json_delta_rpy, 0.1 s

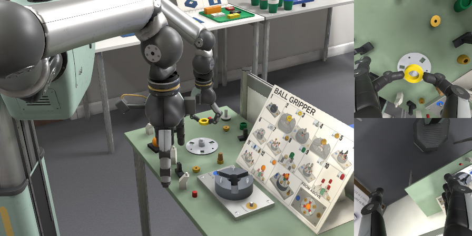R 362 -301 395, 0 0 -100, 0 100 0, 126, tips 0 -75 145, 23 74 147, 0 74 147, -23 74 147. L 431 425 85, -1 0 -100, 92 -40 -1, 35, tips 0 28 129, 23 -91 138, 0 -24 130, -23 -90 138. Base. Camera 440 -1092 897, -6 88 -46, 100 5 -4

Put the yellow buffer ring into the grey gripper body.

{"right": {"position": {"x": -0.4, "y": 0.0, "z": 0.1}}, "left": {"position": {"x": 7.4, "y": -26.2, "z": 1.3}, "rotation": {"roll": 0.1, "pitch": 0.1, "yaw": 2.0}, "grip": 0.16}}
